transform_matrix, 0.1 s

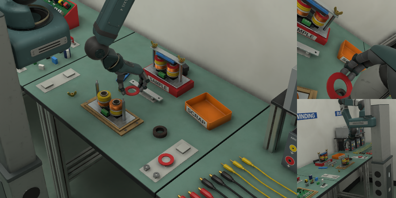R 352 -86 165, 1 -1 -100, 95 -32 1, 46, tips 14 16 124, 24 77 125, 6 76 125. Base. Camera -419 -1095 1136, 50 60 -62, 76 -65 -1
matrix: 0.323 0.946 0.011 0.352 0.946 -0.323 -0.008 -0.086 -0.004 0.013 -1.000 0.165; gripper: 0.046; thumb: 0.014 0.016 0.124; index: 0.024 0.077 0.125; middle: 0.006 0.076 0.125
base: 0.000 0.000 0.000

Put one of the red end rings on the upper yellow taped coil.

matrix: 0.188 0.982 0.015 0.343 0.982 -0.188 -0.003 -0.038 0.000 0.015 -1.000 0.158; gripper: 0.031; thumb: 0.017 0.038 0.120; index: 0.023 0.064 0.123; middle: 0.006 0.065 0.122
